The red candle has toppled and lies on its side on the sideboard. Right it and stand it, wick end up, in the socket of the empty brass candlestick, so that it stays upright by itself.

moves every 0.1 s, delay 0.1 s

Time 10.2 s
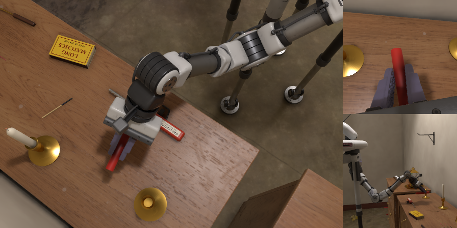C571 R469691290456573448411473537017e552704362

R500499500521466524500e493495515
R500500500524461527500
R500500500525458528500
R500500500526458528500e491490518
R500500500526458528500
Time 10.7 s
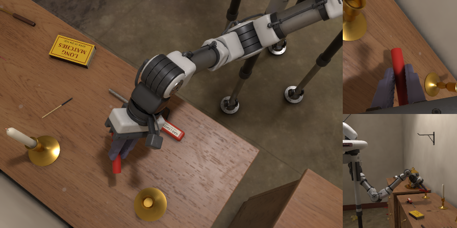C571 R469689289454573449431435468017e548701369

R500500500525459528500
R500501500523462525500e493490517
R501498500520468522500
R504490496518479518500
R509481489516489515500
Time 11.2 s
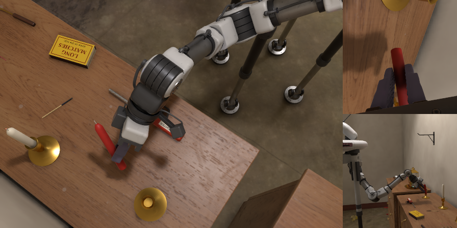C571 R469689289454573449505445416017e544696377

R517475479515495514500e487478488
R524473472515496513500e486474482
R529479465515496512500e488474475
R531487464515496511500e491477471
R528498468515496511500
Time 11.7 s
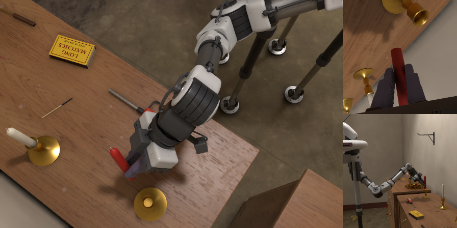C571 R479678278442573463527475407017e538684370

R522504474514496509500
R514507483510497506500
R508506490506498503500
R504503496
R502500499501500501500
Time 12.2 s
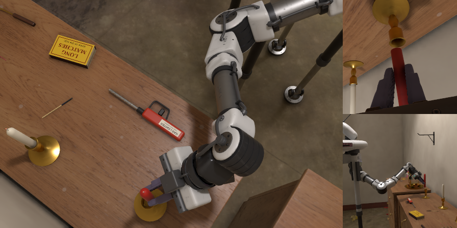C571 R489679266434571475534499406017e536679360

R500500500
hold
R499501500
R497504498
R494508497
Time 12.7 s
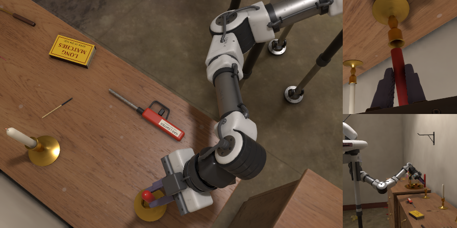C571 R489679265434571476534500406017e537679359

R494509497
R497508499
R500507500499497500500
R500506500500493500500e500504511
R500505500500488500500e499503516
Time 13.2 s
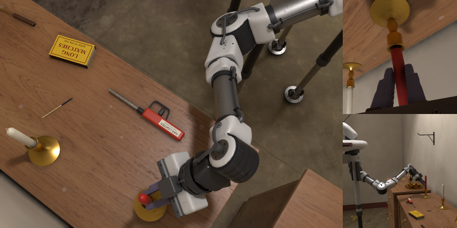C571 R487683264434571475536500407017e537681360

R500503500500484500500
R500504501500482499500
R500505500500481499500
R500506500501483499500
R500507500501486500500
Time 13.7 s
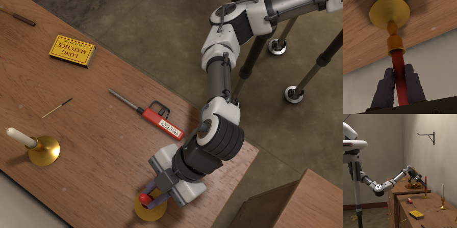C571 R487685264443570457560499420017e537683369

R500510500500490500500
R500512500500493499500
R500513500e501503505
R500511500
R500508500
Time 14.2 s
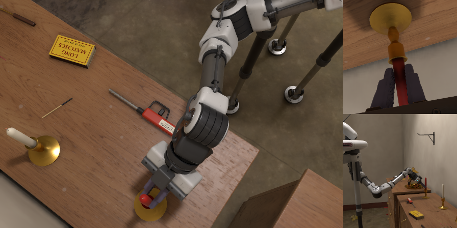C571 R487689264451570448572499431017e538686373

hold
hold
R500505500502500499511
R500503500502500499521
hold
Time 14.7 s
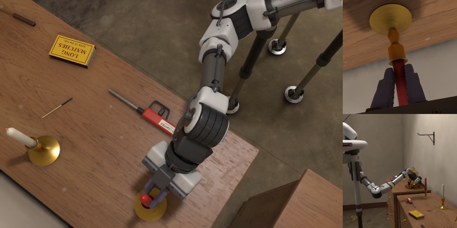C571 R487689264451570448573499431017e538686374

hold
hold
R501499501500500500532
R507497506
R513493514
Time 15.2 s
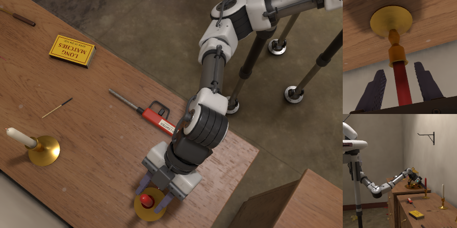C571 R487690264452571449573500431052e538686373

R521486523
R526479528e501501520
R528475529e500498520
R526473528e499495517
R521475523
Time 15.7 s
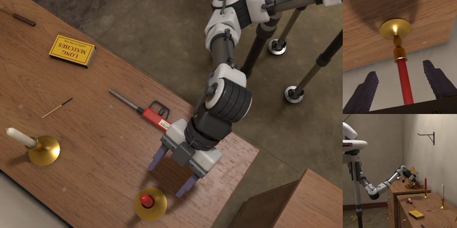C571 R498682276451570448573500431070e539687382

R515480517
R509489509
hold
hold
hold
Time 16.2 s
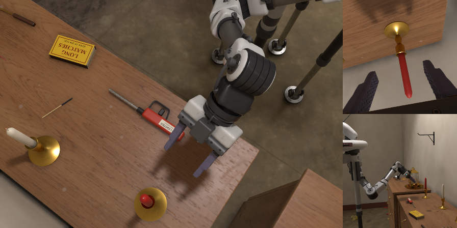C571 R505673283451571449573500431070e539686386

hold
hold
hold
hold
hold
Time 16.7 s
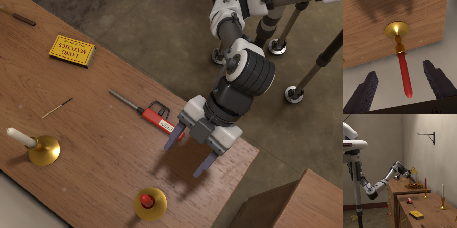C571 R505673283452571449573500431070e539686386

hold
hold
hold
hold
hold
